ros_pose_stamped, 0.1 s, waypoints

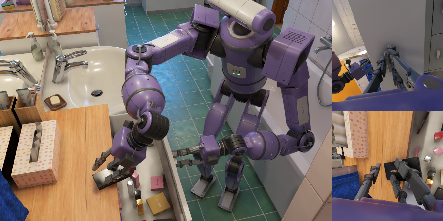R 794 -160 215, 34 -55 -77, -40 65 -64, 43. L 549 -41 96, 69 -73 -4, -3 3 -100, 10. Camera 1170 296 948, -64 -39 -66, -52 85 0
right_pose: {position: {x: 0.7936, y: -0.1603, z: 0.2151}, orientation: {x: -0.256, y: 0.904, z: -0.329, w: 0.092}}
right_gripper: {position: 0.0433}
left_pose: {position: {x: 0.5490, y: -0.0415, z: 0.0955}, orientation: {x: -0.266, y: 0.670, z: -0.644, w: 0.256}}
left_gripper: {position: 0.0099}

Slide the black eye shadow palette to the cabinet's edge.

right_pose: {position: {x: 0.7944, y: -0.1604, z: 0.2140}, orientation: {x: -0.262, y: 0.903, z: -0.328, w: 0.094}}
right_gripper: {position: 0.0431}
left_pose: {position: {x: 0.5502, y: -0.0408, z: 0.0935}, orientation: {x: -0.272, y: 0.678, z: -0.634, w: 0.252}}
left_gripper: {position: 0.0000}
